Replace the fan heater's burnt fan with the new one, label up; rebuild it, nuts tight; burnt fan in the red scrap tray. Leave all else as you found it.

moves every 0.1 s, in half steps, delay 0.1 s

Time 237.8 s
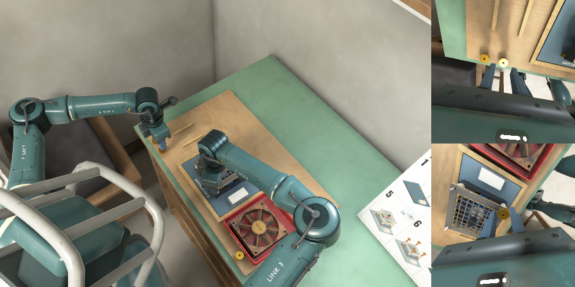C557 R498740368500600500489500401029e549672315 L452749412500600500556500417033e379687394

R500500500500388500500
R500500500500380500500
R500500500500378500500
R500500500499378502500
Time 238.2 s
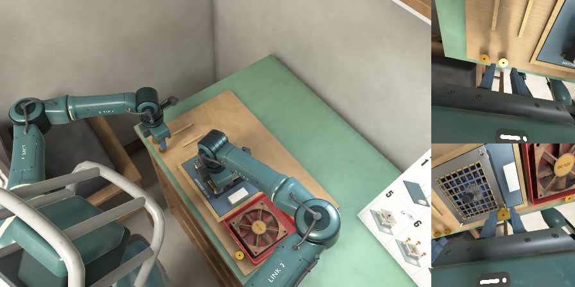C557 R498740368500600500576500435029e550675315 L452749412500600500556500417033e379687394

R501500498500378500500
R500500500500378500500
R500500500500380500500e500504500
R500500500499380502500
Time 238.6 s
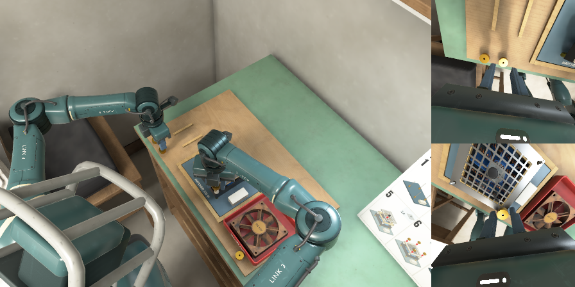C557 R498740368501600500600499507029e550677315 L452749412500600500556500417033e379687394

R500500500499378502500
R502500501500378500500
R500500500502378501500
R500500500501380503500
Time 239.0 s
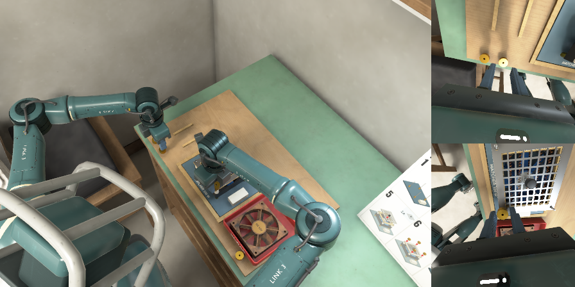C557 R498740368500600500547500588029e551679315 L452749412500600500556500417033e379687394

R500500500500380500500e499504502
R500500500500378500500
R500500500500378500500
R500500500499378502500
